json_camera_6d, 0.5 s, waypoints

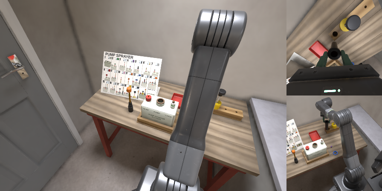R 348 -57 793, -1 76 65, 51 56 -65, 44. Base. Camera 676, 0 -75 -66
{"arm": {"position": [0.348, -0.057, 0.793], "rotation": [0.860, -0.329, 0.390, 0.510, 0.565, -0.649], "gripper": 0.044}, "base": [0.000, 0.000, 0.000]}

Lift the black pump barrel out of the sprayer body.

{"arm": {"position": [0.395, -0.043, 0.826], "rotation": [0.892, -0.296, 0.342, 0.453, 0.585, -0.673], "gripper": 0.034}, "base": [0.000, 0.000, 0.001]}
